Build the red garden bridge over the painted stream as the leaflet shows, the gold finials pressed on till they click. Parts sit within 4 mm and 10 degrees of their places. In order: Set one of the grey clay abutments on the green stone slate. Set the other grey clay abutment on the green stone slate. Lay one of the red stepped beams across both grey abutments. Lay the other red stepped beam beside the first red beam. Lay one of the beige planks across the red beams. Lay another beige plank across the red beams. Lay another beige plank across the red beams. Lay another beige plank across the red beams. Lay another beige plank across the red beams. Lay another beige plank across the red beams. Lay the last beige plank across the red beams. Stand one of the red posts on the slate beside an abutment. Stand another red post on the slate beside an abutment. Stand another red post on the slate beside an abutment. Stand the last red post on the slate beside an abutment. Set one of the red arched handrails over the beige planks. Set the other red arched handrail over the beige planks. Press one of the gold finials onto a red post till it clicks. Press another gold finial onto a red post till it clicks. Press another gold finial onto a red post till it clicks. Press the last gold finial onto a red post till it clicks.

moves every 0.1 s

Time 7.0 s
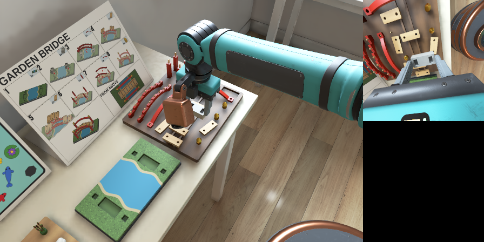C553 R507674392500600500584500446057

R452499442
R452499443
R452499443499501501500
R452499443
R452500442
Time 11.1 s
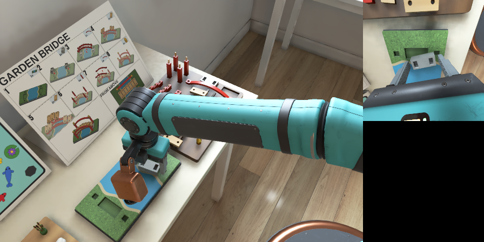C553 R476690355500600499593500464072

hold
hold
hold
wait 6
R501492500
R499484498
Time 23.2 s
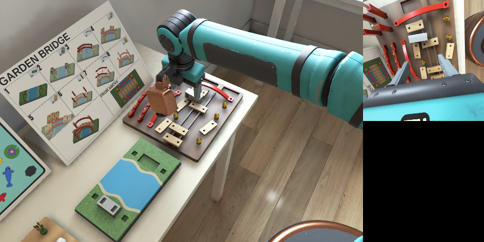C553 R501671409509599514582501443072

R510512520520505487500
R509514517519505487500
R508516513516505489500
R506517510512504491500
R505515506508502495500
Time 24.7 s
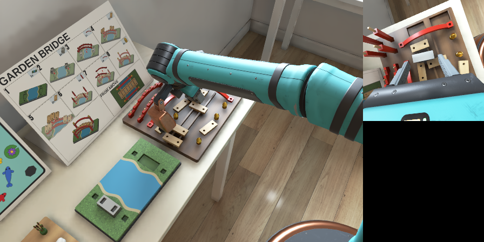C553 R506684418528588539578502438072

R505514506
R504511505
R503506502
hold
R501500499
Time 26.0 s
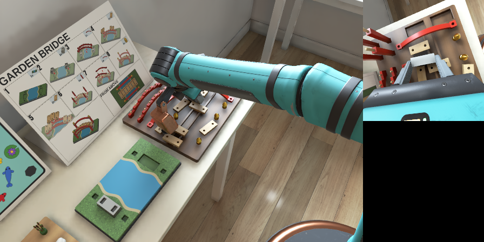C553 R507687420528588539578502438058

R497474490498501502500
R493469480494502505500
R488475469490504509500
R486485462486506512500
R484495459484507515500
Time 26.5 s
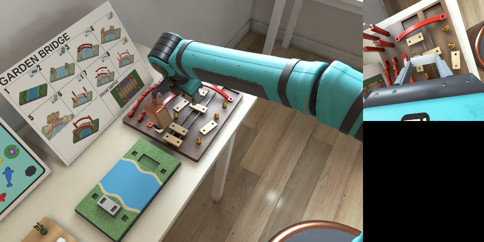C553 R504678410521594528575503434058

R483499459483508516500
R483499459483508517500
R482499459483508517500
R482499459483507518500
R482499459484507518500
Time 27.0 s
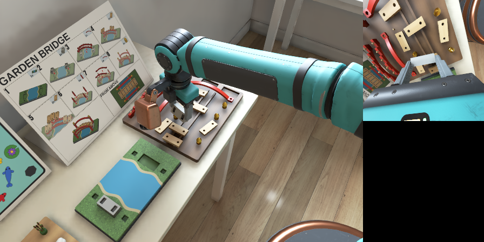C553 R496678394500600503567502425058

R482498459484507518500
R482497459485508519500
R482497459485508519500
R482498460486508519500
R482497460486507520500
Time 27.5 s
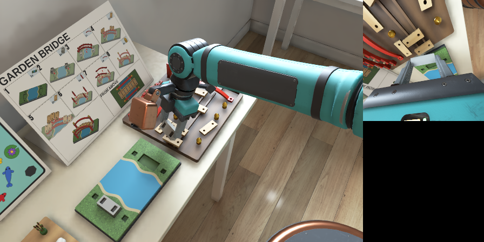C553 R489678378475595484558502418058

R482497460487507520500
R482496460487508521500
R482495461488508520500
R482496461488508521500
R482495462488508521500
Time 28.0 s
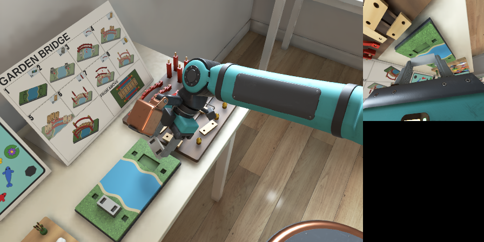C553 R482677362447580472548501413058

R483496462489508521500
R483496463489508521500
R484501464491507521500
R485507467491507520500
R489515474494505515500
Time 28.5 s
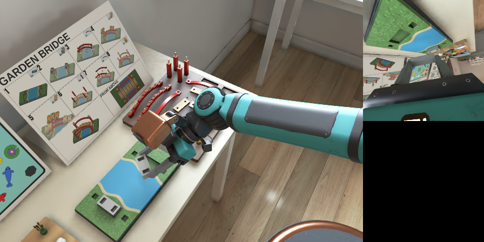C553 R475677347424557468539501408058

R494522483496504510500
R497522491
R500518496
R500511498
R501506499
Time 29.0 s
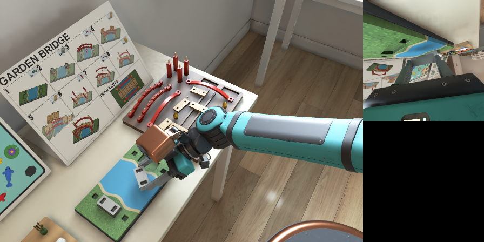C553 R473685344420552469537501407058

hold
R501500499
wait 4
R501499501
hold
hold
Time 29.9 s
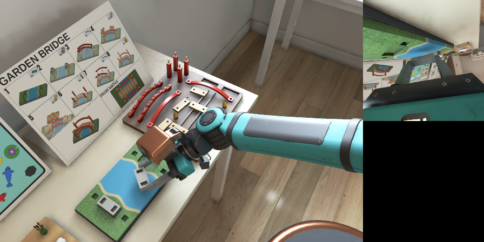C553 R474685344420552469537501407058

hold
hold
R500501500499500501500
R500503500
R501506501499501501500
R501507500
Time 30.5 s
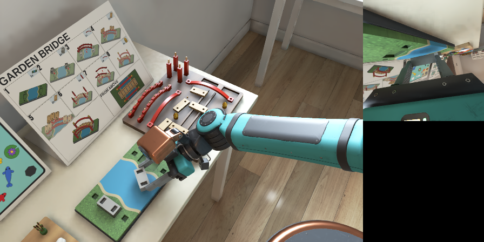C553 R473687345420551469536500407058

R501507500
R501506499
R501504499
R501502499
hold
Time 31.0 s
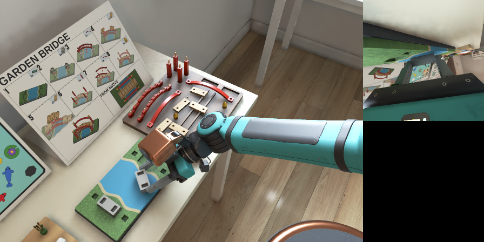C553 R474689345420551469536500407058

hold
hold
R501499500500500500514
hold
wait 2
R501498499
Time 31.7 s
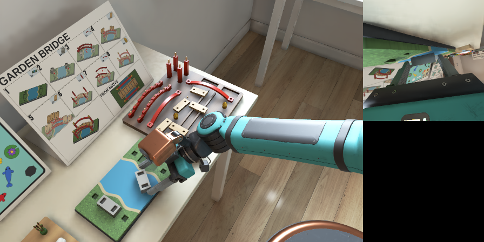C553 R474689345420551469536500407072

R505494501501500499500
R509489502501500497500
R511487503503500491500
R509488502506500484500
R505489501508500479500
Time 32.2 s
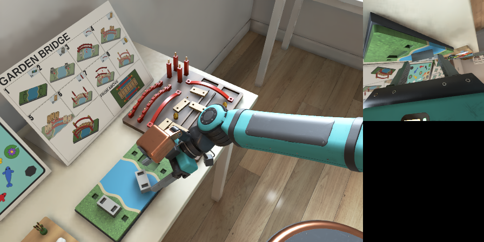C553 R477686346426561471536500407072

R502491500509500476500
R500492500509500476500
R498494499509500476500
R496495499509500476500
R495496498509500476500
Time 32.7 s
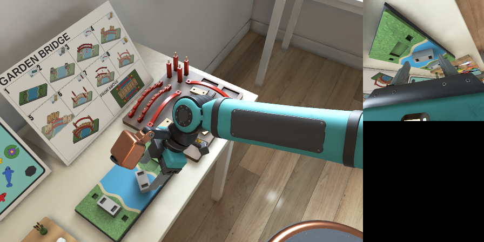C553 R476684346451585481536500407072

R495497498509500476500
R496496498509500476500
R496496498509500476500
R496496497509500476500
R496498497509500477500
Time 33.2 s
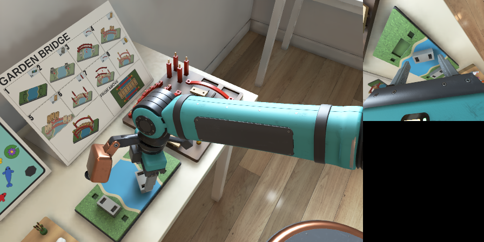C553 R474683345482598493536500407072

R496500497508500479500
R497503498505500485500
R498505499503500491500
hold
hold
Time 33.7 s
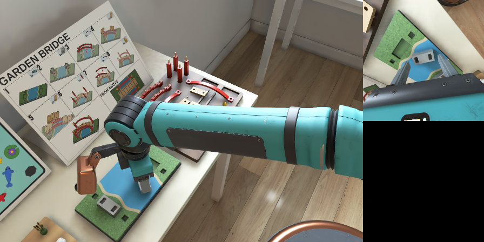C553 R472684344499600500536500407072

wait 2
R501502500500499500500
R501505500500498500500
R501509500
R501512500500498500500
R501512500
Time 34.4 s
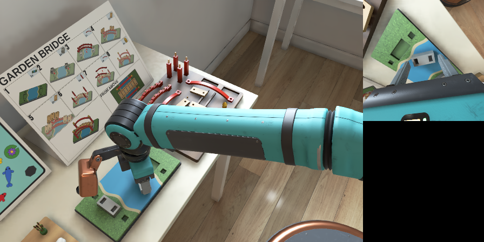C553 R472687344500600500537500407072

R501510500
R501506500
hold
hold
R501499499500500500474
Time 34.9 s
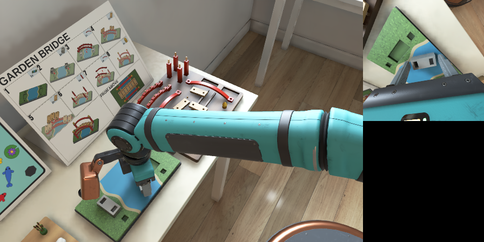C553 R473690345500600500538500408072

hold
hold
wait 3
R500492500
R501485501500499500500
R501478505500494500500
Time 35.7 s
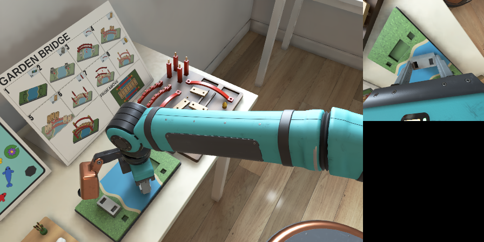C553 R472688345500600500538500408058

R503477510500487500500
R503481516500481500500
R504487521500478500500
R504494524501477500500
R505498526501476500500
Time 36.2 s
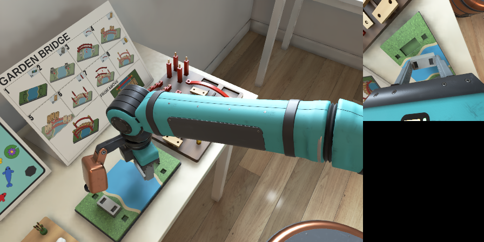C553 R473682351500600500559500420058

R505501525501476500500
R505504524501477500500
R504508519500480500500
R502512514500485500500
R502512508500491500500
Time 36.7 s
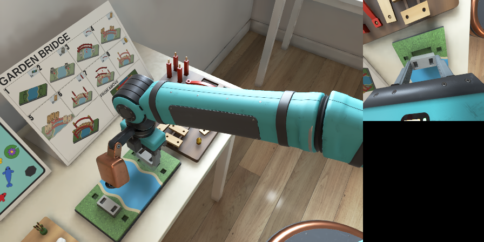C553 R475684360500600500581500442058

R501510504
hold
R501502499
hold
hold
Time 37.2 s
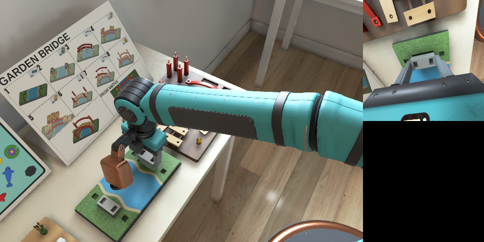C553 R475687361500600500583500444058

hold
R501501500
R501504500
R501507500
R501509499
R501509499
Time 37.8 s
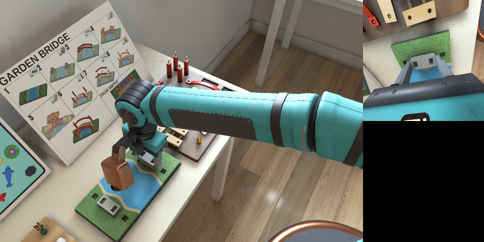C553 R475690361500600500583500444058

R501507499
R501504500
R501502500
hold
hold
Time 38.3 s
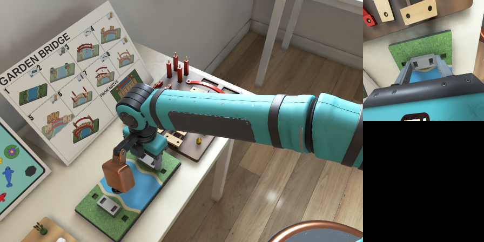C553 R475692361500600500583500445058

R501499500501500500510
R501499500501500500509
hold
hold
R500494499
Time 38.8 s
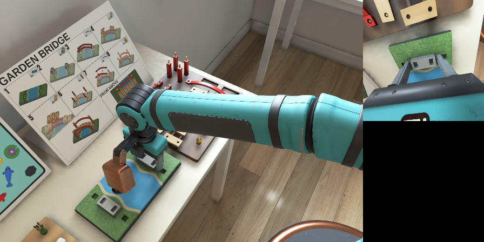C553 R475692361500600501583501445067

R501487499
R501475507
R502463519500499500500
R502460537
R502465552499499500500
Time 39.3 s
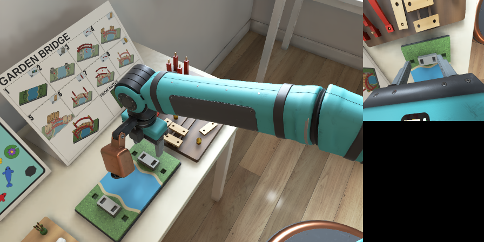C553 R475681368500600501584501445067

R502475563499499500500
R503483569
R503489569500498500460
R504492568501499501460
R503495563501499501461
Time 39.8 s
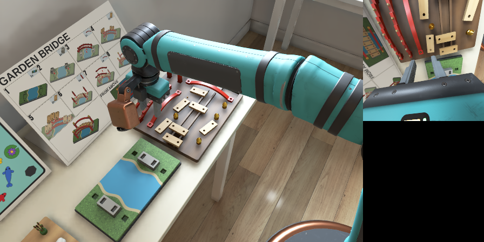C553 R476675396499600499585500447029

R503497558501499500500
R502500550
R502504543501499500500
R502508532
R502511520
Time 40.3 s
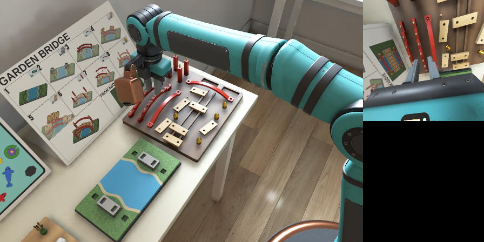C553 R476676415499600499585501448022

R501512509
R501509503
R500505500500500500500
hold
hold
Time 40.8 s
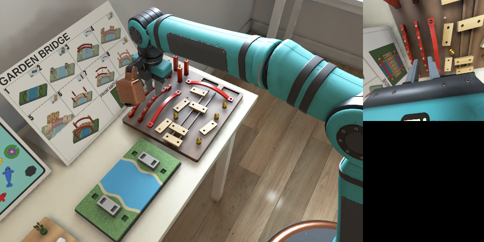C553 R476680416499600499585501448022

R501499499
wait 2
R501502499
R500507499
R500513499
R500518499
R500516499
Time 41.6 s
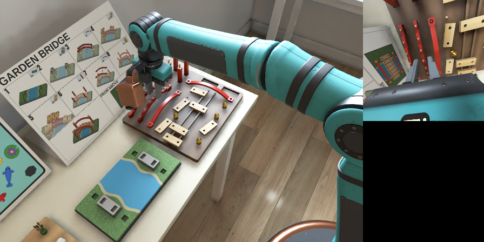C553 R476684416499600499585501448022

R501513499
hold
R501502498
hold
R500498499500500500478
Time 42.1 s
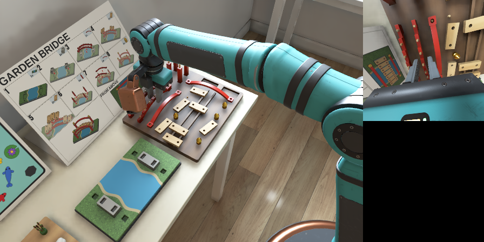C553 R476687416499600499585501448022

hold
hold
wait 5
R500498498
hold
hold
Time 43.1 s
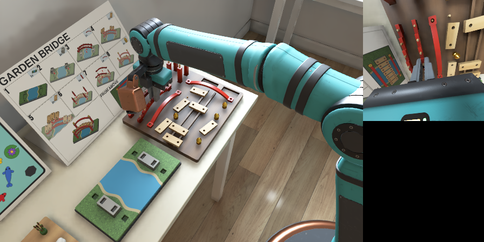C553 R476687416499600499585501448007

R501492498
R501484497
R499471491
R496462481500501500500
R492461464
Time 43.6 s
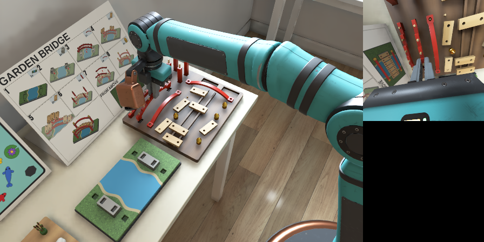C553 R476680414499600499585501448007

R488466449
R485476438500501500500
R484485433500501500500
R484491432500502500500
R484496431
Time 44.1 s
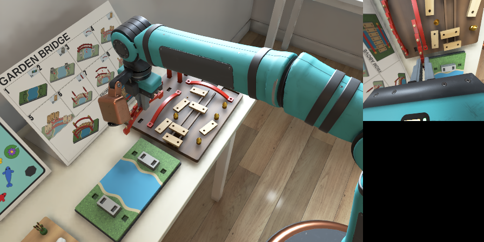C553 R470671391499600500584501446007

R484497431
R484500432499501500500
R484500435
R485502439499502500500
R487503445
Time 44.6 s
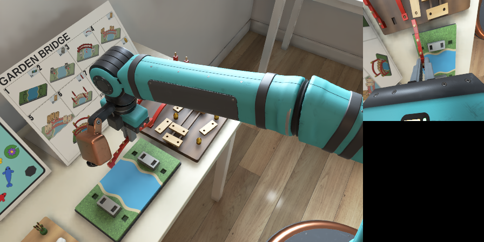C553 R464671364500600500583500445007

R489505451
R491508459
R493510467
R495512478
R498512488
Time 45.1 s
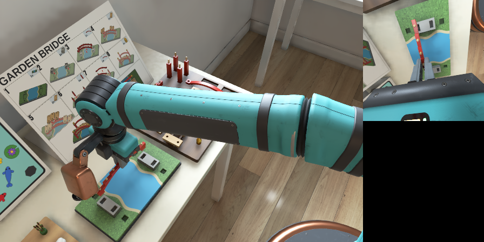C553 R460674348499600500583500444007

R500509495
R500506499
hold
hold
hold
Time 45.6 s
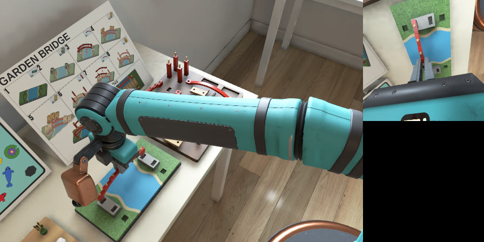C553 R459677347499600500583500444007

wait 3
R502499500
hold
hold
R501501500
R501504501
R501507501
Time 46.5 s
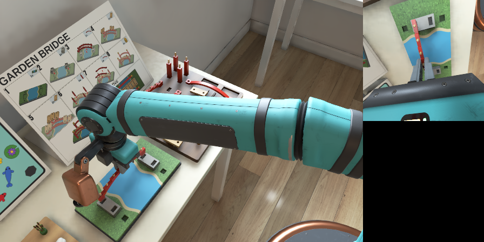C553 R460678347499600500583500444007

R501508501500501501500
R501508500
R501508500
R501507499
R501506499
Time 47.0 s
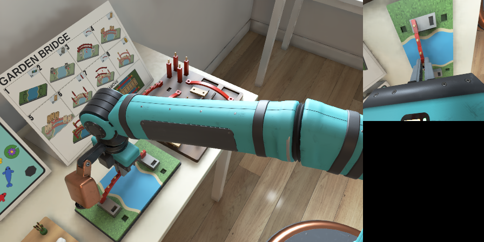C553 R460682347498600500582501443007

R501504499
hold
hold
R501499500
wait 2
R501499500500500499510
R501499500500500500509
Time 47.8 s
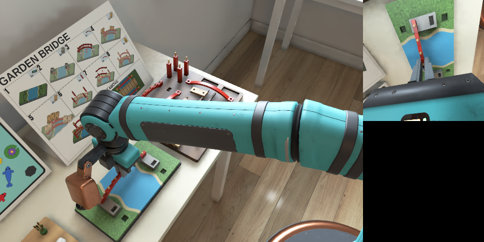C553 R460683347499600500582501443012

hold
R501499499500500500500
R501494499
R501488499
R502479507
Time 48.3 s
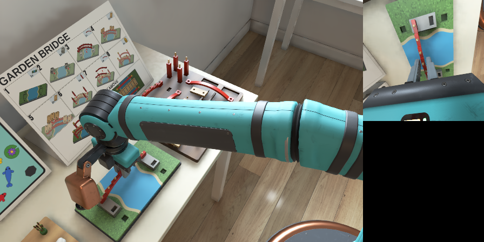C553 R460682347499600500582501443016

R504472521
R506472540
R508478555500499500500
R509486564
R510493567
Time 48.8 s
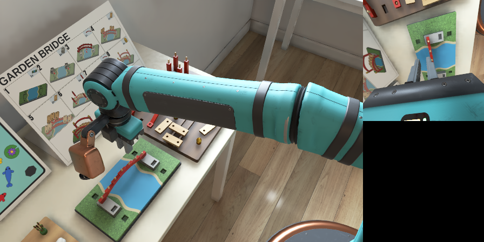C553 R462673362499600499583500444016

R510496569501499500506
R510498569501498500500
R510499569
R510500568
R509501566501499500500
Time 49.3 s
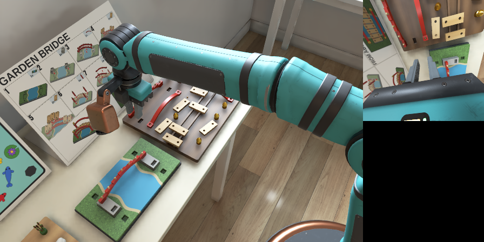C553 R465672391499600499584501446022

R509502563
R508503558501499500500
R507505551
R506507543501499500500
R505510535
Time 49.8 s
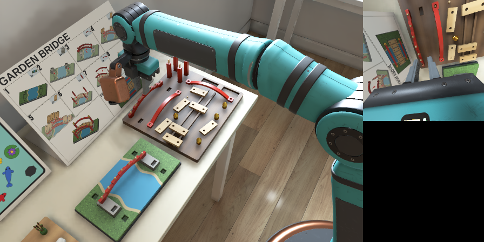C553 R468674414499600499585501447022

R504511525
R503512515
R502510506
R501508501
hold
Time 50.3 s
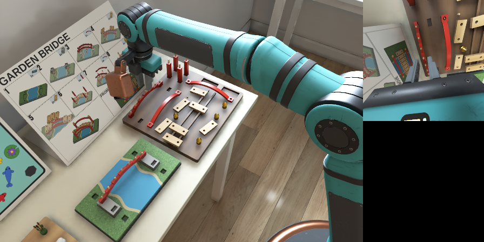C553 R469679421499600500585501447022

hold
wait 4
R500498498
hold
hold
R500502498
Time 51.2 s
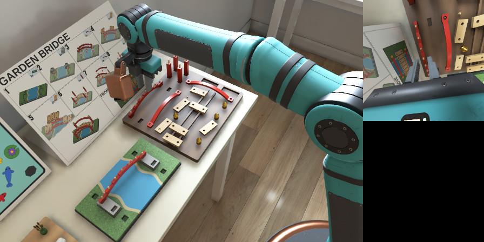C553 R468680421499600500585501447022

R500507498500499500500
R500513498
R500517499
R500516499
R500513499
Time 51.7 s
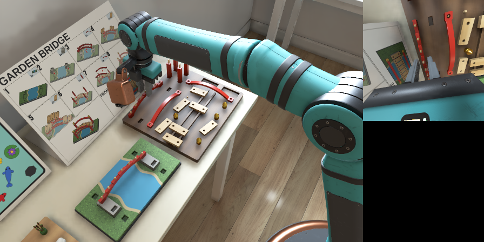C553 R468686421499600500585501448022

R500507499
hold
hold
R501498498500500500478
hold
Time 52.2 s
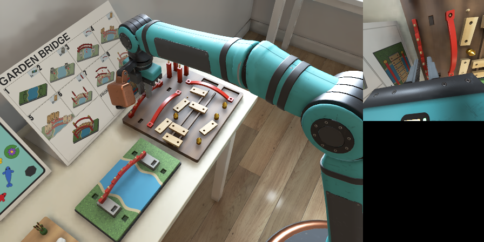C553 R468687421499600500585501448009

hold
hold
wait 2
R500492499
R501483498
R501468493
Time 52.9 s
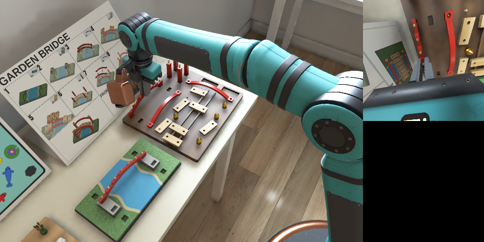C553 R468684421499600500585501448007

R501456485
R500452468500501500500
R499456453
R499466440
R499476433500501500500
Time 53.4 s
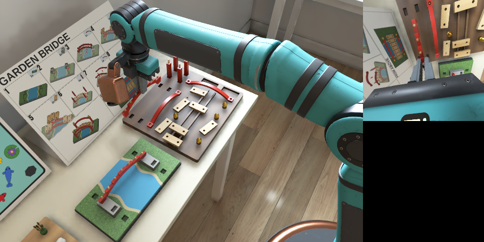C553 R468668405499600500585501447007

R499485429
R498491428499501500500
R499495427499501500500
R499498427
R499500427499501500500
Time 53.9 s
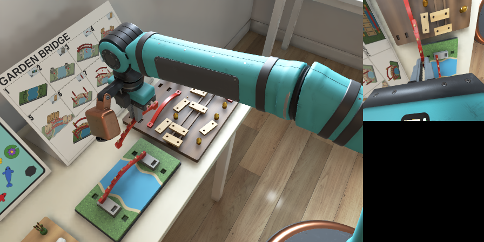C553 R468665376499600500584501446007

R499501428
R499504432499501500500
R499507436
R500511444500501500500
R500514452
